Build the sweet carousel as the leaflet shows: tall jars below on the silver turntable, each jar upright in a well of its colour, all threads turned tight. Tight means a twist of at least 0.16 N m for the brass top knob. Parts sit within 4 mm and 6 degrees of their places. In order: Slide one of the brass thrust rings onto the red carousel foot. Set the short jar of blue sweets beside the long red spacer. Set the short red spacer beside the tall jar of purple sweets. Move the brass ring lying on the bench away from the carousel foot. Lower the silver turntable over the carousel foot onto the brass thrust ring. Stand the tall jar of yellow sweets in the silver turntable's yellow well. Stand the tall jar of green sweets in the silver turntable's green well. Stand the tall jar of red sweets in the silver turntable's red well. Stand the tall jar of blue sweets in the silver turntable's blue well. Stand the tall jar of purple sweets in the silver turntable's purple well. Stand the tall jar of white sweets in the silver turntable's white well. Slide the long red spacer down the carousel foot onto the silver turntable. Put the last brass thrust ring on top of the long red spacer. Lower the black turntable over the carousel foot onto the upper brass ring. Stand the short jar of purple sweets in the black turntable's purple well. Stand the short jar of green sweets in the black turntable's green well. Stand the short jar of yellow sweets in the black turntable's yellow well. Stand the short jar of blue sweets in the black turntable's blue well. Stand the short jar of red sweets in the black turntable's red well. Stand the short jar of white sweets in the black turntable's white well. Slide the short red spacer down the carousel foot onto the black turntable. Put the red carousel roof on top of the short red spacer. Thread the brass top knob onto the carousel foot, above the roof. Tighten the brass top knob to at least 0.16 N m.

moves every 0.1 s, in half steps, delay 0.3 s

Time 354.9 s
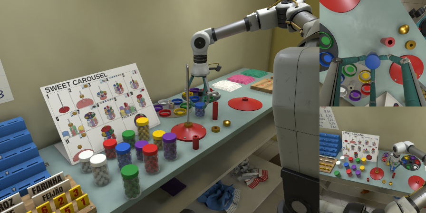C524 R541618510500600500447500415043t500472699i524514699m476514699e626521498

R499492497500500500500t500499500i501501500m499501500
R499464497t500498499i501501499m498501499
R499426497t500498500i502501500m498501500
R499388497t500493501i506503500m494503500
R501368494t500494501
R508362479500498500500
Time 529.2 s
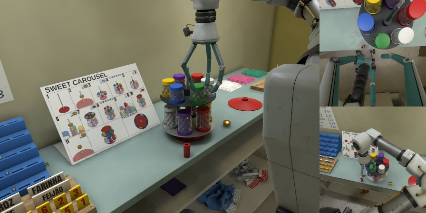C524 R533570436500600500598500521059t500464699i531518699m469518699e616505464

R442526483500402500500e443518510
R449546486500416500500e449526511
R463572490500444500500
R477598492
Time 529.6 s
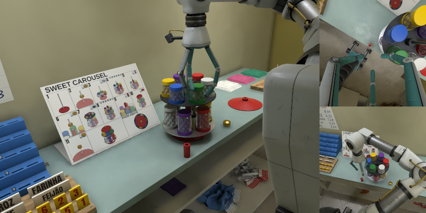C524 R525572432500600500569500572059t500464699i531518699m469518699e606506465

R490614493
R495622496499496502500
R499624497e496556514
R502624496
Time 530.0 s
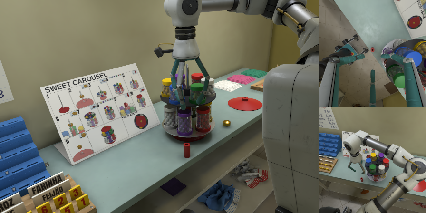C524 R518581430501600500539499592059t500464699i531518699m469518699e598510467

R502616496
R500602496
R499570497
hold
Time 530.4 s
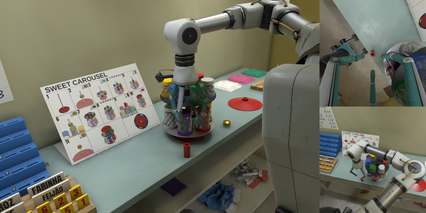C524 R517601430500600500537500593059t500464699i531518699m469518699e596519469

hold
hold
hold
hold
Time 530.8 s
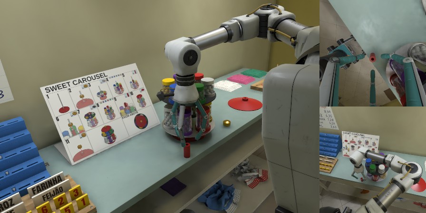C524 R517614430500600500537500593059t500464699i531518699m469518699e594525470

R502514496t500504500i496498500m504497500
R502530496
R501540498t500504500i496498500m504498500
R499540497t500504500i496498500m504498500
R499528497t500504500i496497500m504498500
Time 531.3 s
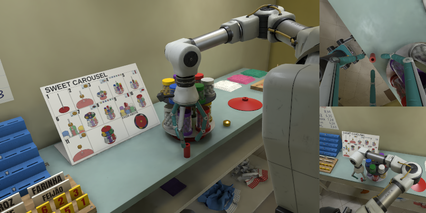C524 R517615430500600500537500593058t500464699i531518699m469518699e594526470

Rt500504500i496497500m504498500
Rt500504500i496498500m504498500
Rt500504500i496498500m504498500
Rt500504500i496498500m504498500
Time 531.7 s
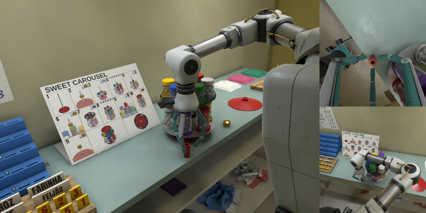C524 R517621430500600500537500593046t500470699i526515699m475515699e593529471

Rt500504500i496498500m504498500
Rt500504500i496498500m504497500
Rt500504500i496498500m504497500
Rt500504500i496498500m504497500
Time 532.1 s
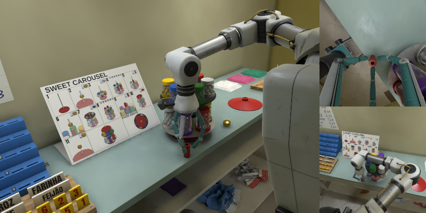C524 R517622430500600500537500593035t500475699i521512699m479512699e593529471

Rt500504500i496498500m504498500
Rt500504500i496498500m504498500
Rt500504500i496497500m504498500
R501494498t500501500i498499499m502499499
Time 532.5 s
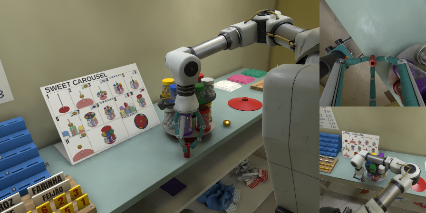C524 R517622430500600500537500593024t500480699i516509699m484509699e593529471

R499464497t500504498i493495497m507496497
R499430497t500509497i487492495m513492495e509466495
R500392496t500512496i484491494m516491494e517444492
R500370496m515492494
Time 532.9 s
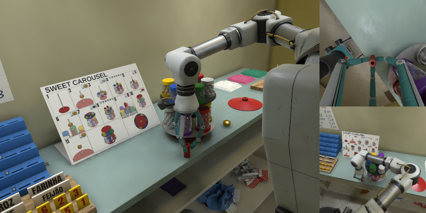C524 R517622430500600500537500593020t500483700i514508700m486508700e593529471

R500358496m514492494
R500354496i486492494
R499354497501500498500
R499354502e517442486
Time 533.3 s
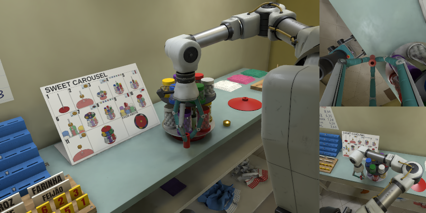C524 R517609430500600500537500593017t500484699i513508699m488507699e595522470

R502356514m513491495e517440481
R504360530
R509370554
R511382575
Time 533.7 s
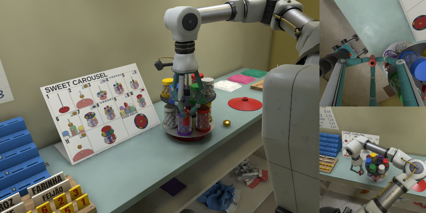C524 R517587430500600500537500593017t500484699i513508699m488507699e597513468

R514394592
R515404600
R516408608
R517410610e520476489
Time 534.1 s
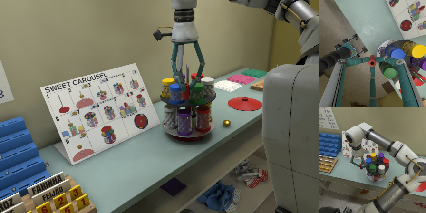C524 R518566438500600500537500593017t500484699i513508699m488507699e601505465

R516412612e516462483
R516418608e512450477
R512452586e511460481
R510490561e513482490
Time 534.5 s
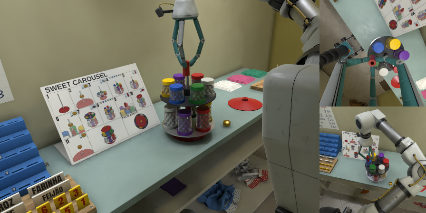C524 R520551454500600500537500593017t500484699i513508699m488507699e605503464

R504512535i487491495m513490495
hold
hold
hold
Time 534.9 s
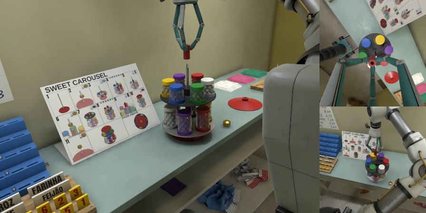C524 R523543469500600500537500593017t500484699i513508699m488507699e607497461

hold
hold
hold
hold
